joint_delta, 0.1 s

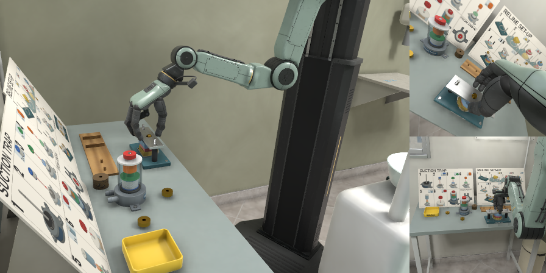R joints 33 5 100 7 -68 -11, 547 -252 903, 0 0 -100, 93 -38 0, 42, tips 19 20 149, 31 82 150, 8 81 150, -13 51 68. Torso joints 771. Base. Camera 1211 528 1325, -71 -59 -38, -65 75 7

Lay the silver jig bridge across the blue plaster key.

R492505533493464513504t500497500i500504500m500504500r500499501 B500500500
